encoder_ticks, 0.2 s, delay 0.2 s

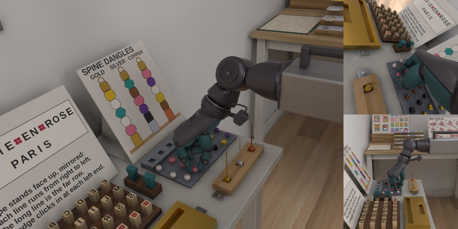R joints -22 90 160 26 -66 -45, 667 341 820, -7 -2 -100, 46 88 -5, 0, tips 15 38 122, 16 63 122, 6 33 80, -9 30 71, -17 30 62. Torso joints 528. Base. Camera 186 635 1300, 76 -39 -51, -51 -85 -11
1799,3068,160,2342,1295,1536,0,15,38,122,16,63,122,6,33,80,-9,30,71,-17,30,62,528,0,0,2048

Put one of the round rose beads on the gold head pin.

1799,3085,159,2338,1279,1544,0,16,45,119,17,55,120,7,32,74,-8,29,65,-17,31,58,528,0,0,2048
